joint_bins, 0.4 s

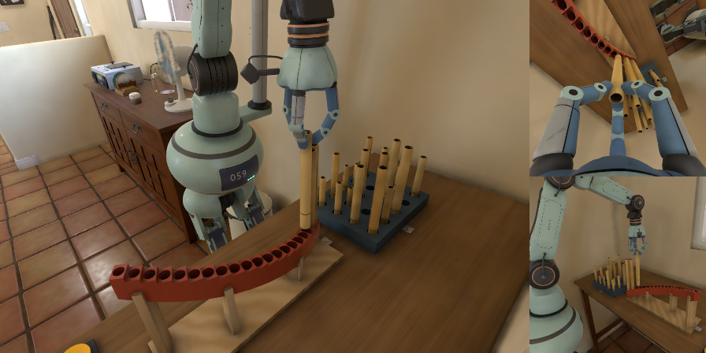R joints 11 10 100 1 63 -128, 441 -82 302, -1 0 -100, -46 89 0, 14, tips 0 -17 146, 12 7 145, -12 7 145. Torso joints 287. Base. Camera 780 -421 520, -69 50 -52, 62 79 -7

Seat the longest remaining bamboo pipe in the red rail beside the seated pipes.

125 127 134 128 122 131 0 128 128 128 129 127 128 128 127 128 128 128 128 128
